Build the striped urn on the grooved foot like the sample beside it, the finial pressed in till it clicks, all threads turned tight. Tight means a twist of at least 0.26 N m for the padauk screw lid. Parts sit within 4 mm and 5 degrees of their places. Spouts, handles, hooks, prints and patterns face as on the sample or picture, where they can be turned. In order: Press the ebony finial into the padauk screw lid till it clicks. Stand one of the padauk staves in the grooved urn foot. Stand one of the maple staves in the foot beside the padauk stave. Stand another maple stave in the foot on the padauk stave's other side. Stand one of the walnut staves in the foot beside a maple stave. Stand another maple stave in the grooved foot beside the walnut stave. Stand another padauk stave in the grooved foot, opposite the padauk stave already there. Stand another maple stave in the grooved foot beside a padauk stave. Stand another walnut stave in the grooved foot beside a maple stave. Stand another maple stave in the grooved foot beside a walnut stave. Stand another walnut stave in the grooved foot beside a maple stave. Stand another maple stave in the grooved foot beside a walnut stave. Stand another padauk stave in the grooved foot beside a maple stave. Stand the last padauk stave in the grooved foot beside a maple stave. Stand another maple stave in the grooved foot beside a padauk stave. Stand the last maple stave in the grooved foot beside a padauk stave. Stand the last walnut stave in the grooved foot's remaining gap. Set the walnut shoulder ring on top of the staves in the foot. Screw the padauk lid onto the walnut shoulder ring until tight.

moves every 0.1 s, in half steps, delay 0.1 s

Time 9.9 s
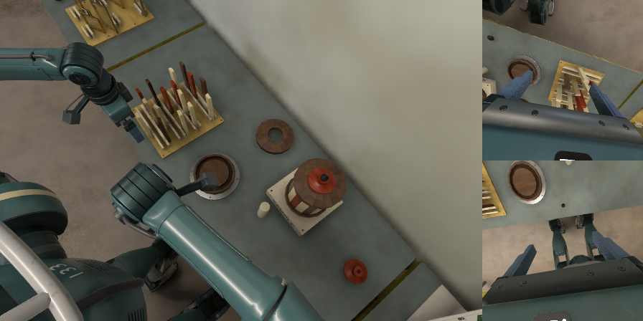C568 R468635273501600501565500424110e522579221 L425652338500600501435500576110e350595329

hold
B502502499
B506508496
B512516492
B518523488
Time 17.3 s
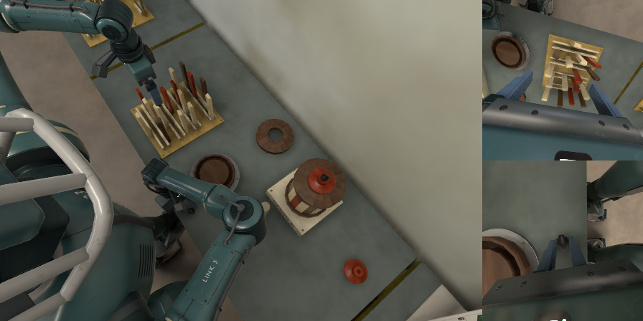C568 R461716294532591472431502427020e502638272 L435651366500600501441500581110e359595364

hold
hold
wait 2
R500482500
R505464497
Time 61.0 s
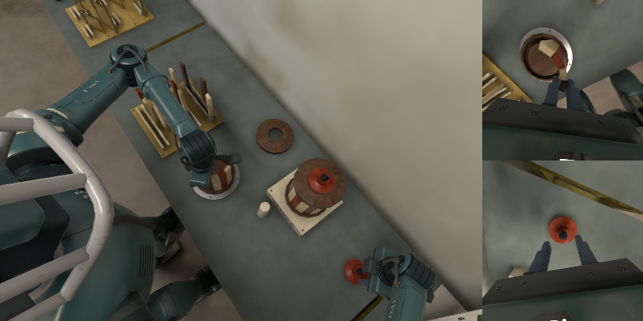C568 R590699247500600500464500407047e541615198 L476683310501600501483501401020e429632369

L500496500
L500480500
L499462503
L491460520500508500500
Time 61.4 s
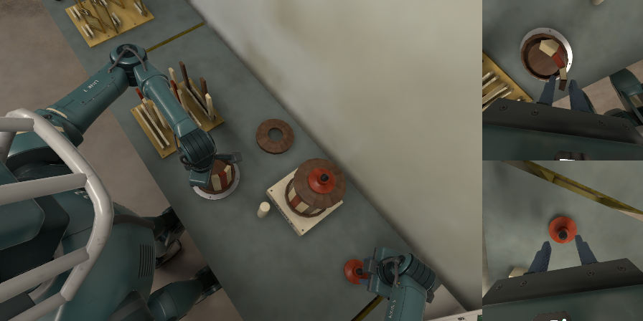C568 R590699247500600500464500407047e541615198 L476681310501600501483501401026e429631369

L481466542500520500500
L471482564500530500500
L465494579500536500500
L461502584500538500500
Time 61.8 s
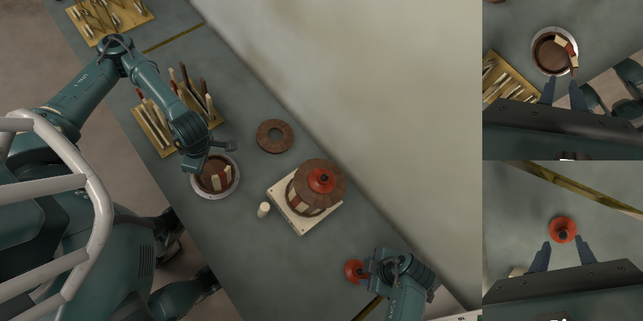C568 R590699247500600500464500407047e541615198 L473674318501600501470501405026e421627373

L461502584500538500500
L460502582501538502500
L461502584501538502500
L461502584500538500500
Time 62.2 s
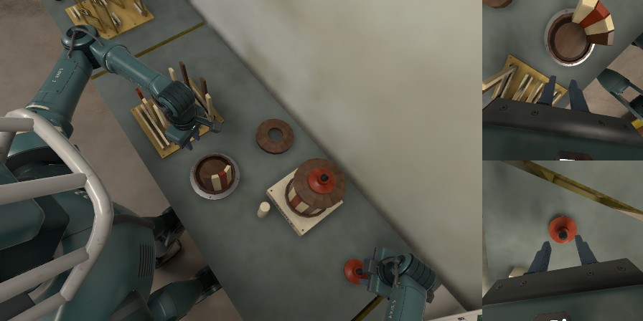C568 R590699247500600500464500407047e541615198 L464674337501600501445501417026e400625377

L462502585500540500500
L464504580500540500500
L466506576500536500500
L473508560500528500500
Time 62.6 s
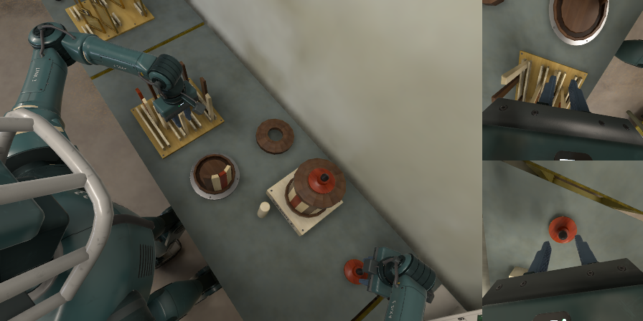C568 R590699247500600500464500407047e541615198 L456675355501600501423501436026e383623376

L481510542501520502500
L490508522503512501500
hold
L500500500500500500500
